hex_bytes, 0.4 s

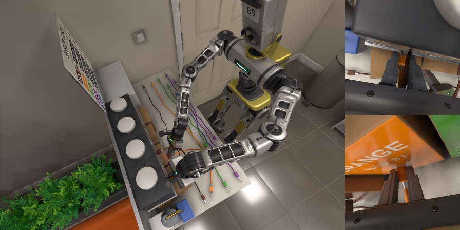R -122 910 284, -37 74 -57, -41 42 81, 15. L -87 725 129, -46 89 -6, -44 -17 88, 15. Base. Camera 1821, -10 85 52, 99 12 0

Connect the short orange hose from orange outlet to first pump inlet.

7937EF7B37FE7FD7F5C18800800800800800800FFF804802802
